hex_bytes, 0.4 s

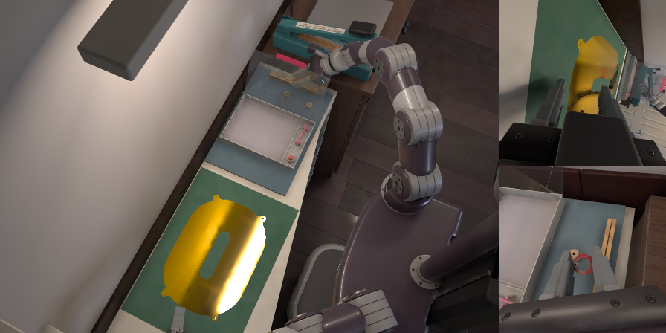R 153 1330 914, -71 71 6, 7 -2 100, 29. L -205 1371 153, 0 52 85, 24 -83 51, 50. Base. Camera 1419, 0 91 41, 100 0 0

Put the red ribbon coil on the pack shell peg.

5205F947C7738B283DCC480080080080080080077E800800800
